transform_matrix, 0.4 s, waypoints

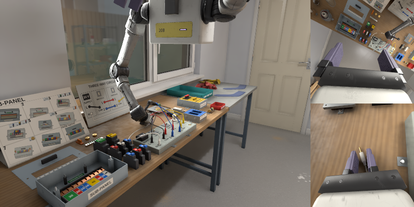R 20 -204 824, -81 -14 -57, -17 99 0, 24. L 468 40 1447, 12 -43 -89, -96 -27 0, 94. Base. Camera 1057 553 1336, -79 -54 -29, -56 83 0
right matrix: -0.562 -0.172 -0.809 0.020 -0.096 0.985 -0.143 -0.204 0.821 -0.003 -0.570 0.824; gripper: 0.024
left matrix: 0.239 -0.964 0.116 0.468 -0.861 -0.265 -0.434 0.040 0.450 0.004 -0.893 1.447; gripper: 0.094
base: 0.000 0.000 0.000

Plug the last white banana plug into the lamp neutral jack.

right matrix: -0.566 -0.173 -0.806 0.021 -0.101 0.985 -0.140 -0.203 0.818 0.002 -0.575 0.821; gripper: 0.000
left matrix: 0.239 -0.964 0.116 0.468 -0.861 -0.265 -0.435 0.040 0.450 0.004 -0.893 1.447
